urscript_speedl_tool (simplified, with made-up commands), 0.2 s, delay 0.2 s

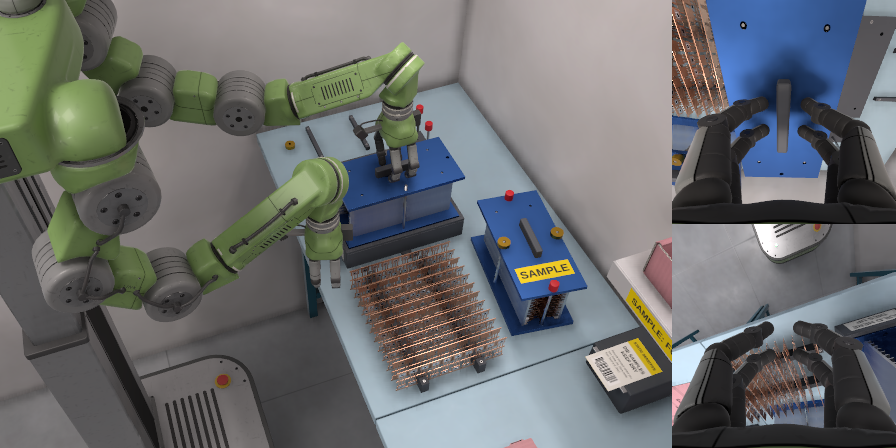R -52 1127 844, 0 100 -1, -2 1 100, 21, tips 18 -18 147, 18 18 146, -18 18 146, -18 -18 147. L 93 1081 1085, 1 100 0, -33 0 94, 35, tips 19 26 147, 18 -25 146, -18 -25 147, -18 25 146. Base. Camera 1278, -2 76 65, 100 3 0

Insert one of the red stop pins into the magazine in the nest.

right: speedl(in_tool([0.000, 0.000, 0.000, 0.00, 0.00, 0.00]), a=5)
right: rq_move(212)
right: set_thumb([0.000, 0.000, 0.000])
right: set_index([0.000, 0.000, 0.000])
right: set_middle([0.000, 0.000, 0.000])
right: set_ring([0.000, 0.000, 0.000])
left: speedl(in_tool([-0.114, 0.105, -0.075, 0.01, -0.28, 0.13]), a=5)
left: rq_move(185)
left: set_thumb([0.000, 0.000, 0.000])
left: set_index([0.000, 0.000, 0.000])
left: set_middle([0.000, 0.000, 0.000])
left: set_ring([0.000, 0.000, 0.000])
set_base([0.000, 0.000, 0.00])
